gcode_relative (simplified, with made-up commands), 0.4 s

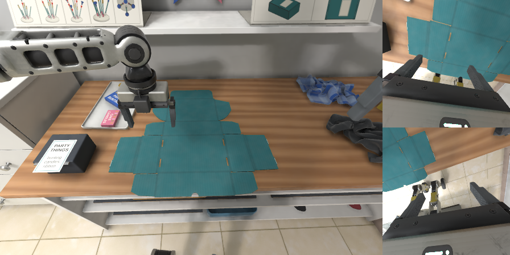R 339 -320 313, 0 0 -100, 0 -100 0, 110. L 429 141 164, 0 0 -100, 9 -100 0, 110. Base. Head 4 48. Camera 119 6 496, 67 5 -74, 7 -100 0

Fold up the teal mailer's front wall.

T1 G91 G1 X-5.7 Y-20.8 Z-13.6 A1.6 B-0.4 C-2.8 S110.0
